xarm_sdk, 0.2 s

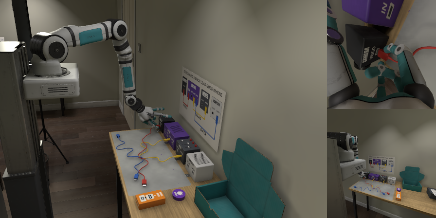R 612 248 46, 67 1 -74, -60 60 -53, 96, tips 0 -124 124, 23 -10 148, -12 -17 93, -14 18 146, -112 -36 130. Base. Camera 178 -1149 745, 30 88 -37, 95 -30 5
arm.set_servo_cartesian([612.4, 248.0, 45.5, -144.5, 24.0, -118.5])
arm.set_gripper_position(514)
arm.move_thumb(0.0, -123.9, 123.6)
arm.move_index(23.5, -9.6, 148.0)
arm.move_middle(-12.1, -16.7, 93.4)
arm.move_ring(-14.0, 18.0, 145.9)
arm.move_little(-111.9, -36.4, 129.7)
base.move(0.0, 0.0, 0.0)

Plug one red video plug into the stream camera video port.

arm.set_servo_cartesian([601.2, 246.6, 43.5, -143.3, 23.7, -118.1])
arm.move_thumb(0.0, -125.2, 123.3)
arm.move_index(19.5, -8.6, 147.0)
arm.move_middle(-12.0, -16.7, 93.4)
arm.move_ring(-14.2, 18.3, 145.1)
arm.move_little(-111.8, -36.5, 129.8)
